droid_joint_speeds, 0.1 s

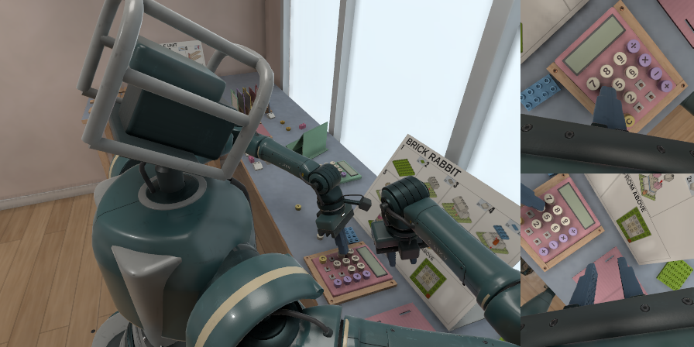R joints 97 50 -91 123 -100 84 19, 433 -160 163, 31 5 -95, 79 -57 23, 31. L joints 79 28 -91 105 -103 66 7, 438 4 51, 11 -33 -94, -94 -34 1, 0. Torso joints 308. Base. Camera -74 -426 715, 44 71 -55, 84 -54 -3

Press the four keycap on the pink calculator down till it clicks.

[0.00, 0.00, 0.00, 0.00, 0.00, 0.00, 0.00, 0.72, -0.04, 0.00, -0.02, -0.02, -0.04, -0.03, -0.01, 1.00, 0.000, 0.000, 0.000, 0.00]
